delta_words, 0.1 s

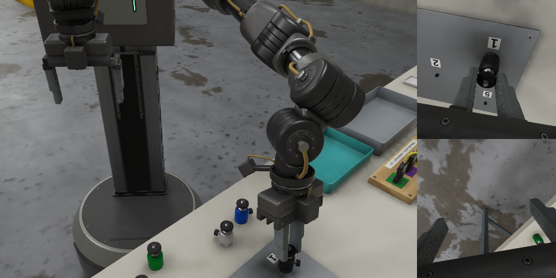R -231 358 647, 0 100 0, 100 0 6, 110. L 148 518 409, 6 97 -25, 79 11 60, 24. Camera 576, 1 58 82, 100 -2 0

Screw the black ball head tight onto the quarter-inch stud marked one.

R right 0 L left 1 cw 1 close 8
